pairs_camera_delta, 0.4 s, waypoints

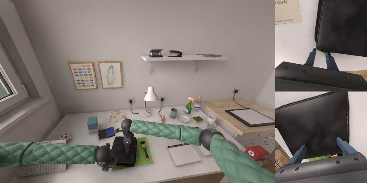R -73 425 765, -1 91 42, 3 -42 91, 100. L -186 515 661, 2 79 61, 99 5 -10, 32. Base. Camera 791, 0 -90 -43

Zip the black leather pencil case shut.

R: position x=+1 y=+13 z=+5 rotation rx=+0.5 ry=+0.2 rz=-0.3 grip=+1 | L: position x=-21 y=-5 z=+12 rotation rx=-0.2 ry=+18.5 rz=+8.7 grip=-1 | base forward=+0 left=+0 turn_left=+0.0
